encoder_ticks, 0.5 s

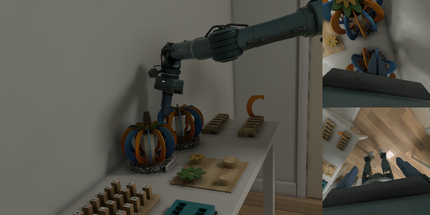R joints 113 29 -81 111 -64 100 -94, 345 -72 406, 0 0 -100, 0 -100 0, 110. L joints 63 65 -71 70 67 -84 101, 479 555 131, -2 25 -97, 100 9 1, 2. Torso joints 464. Base. Camera -688 1134 518, 87 -42 -27, -46 -89 -8
3331,2382,1124,3315,1322,3191,979,110,2769,2787,1244,2844,2807,1094,3197,2,464,0,0,2048

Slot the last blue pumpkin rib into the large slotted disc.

3331,2382,1123,3315,1322,3191,979,110,2761,2783,1243,2837,2804,1104,3198,0,464,0,0,2048
